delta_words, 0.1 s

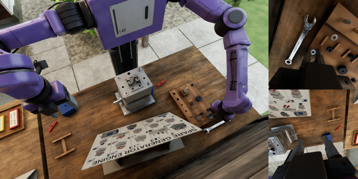R -251 414 144, 0 100 0, -91 0 -42, 60. L 396 719 197, 0 100 0, -72 0 70, 16. Base. Camera 1539, -3 89 46, 100 4 0

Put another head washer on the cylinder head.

R right 0 L left 6 up 20 away 2 tipaway 0 close 3
